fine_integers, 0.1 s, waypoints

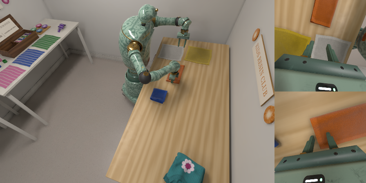R 463 -237 825, 1 15 -99, 5 99 15, 40. L 465 92 967, 0 -29 -96, -100 0 0, 43. Base. Camera 546 -1183 1894, -27 54 -80, 94 34 -8
46312,-23720,82525,740,31268,2365,4043,46503,9172,96706,20704,-20603,3006,4271,0,0,0

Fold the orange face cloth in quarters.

46280,-23688,82000,739,31310,2251,4043,46548,9191,96694,20703,-20603,3006,4271,6,71,-1
